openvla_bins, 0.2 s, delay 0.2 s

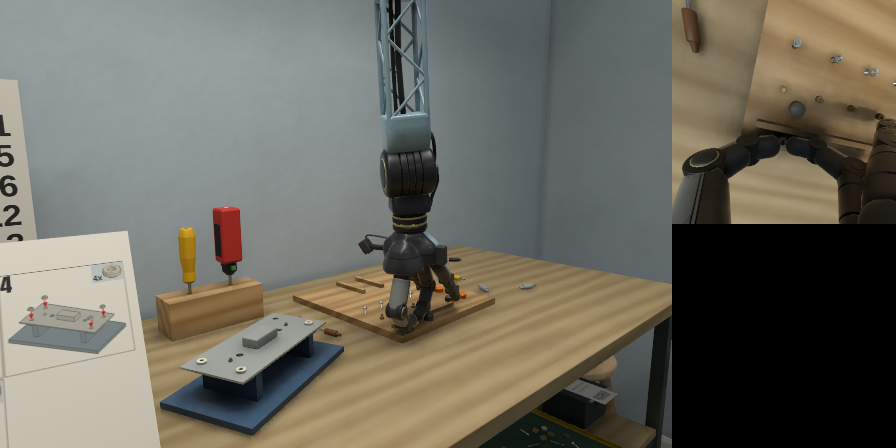R 144 178 889, 9 96 26, 57 -26 78, 6, tips 0 -17 158, 30 119 162, 0 12 160, -30 120 161. Camera 349, -2 -99 -17

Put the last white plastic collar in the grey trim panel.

128 118 126 128 128 128 0 128 128 128 128 128 128 128 128 128 128 126 129
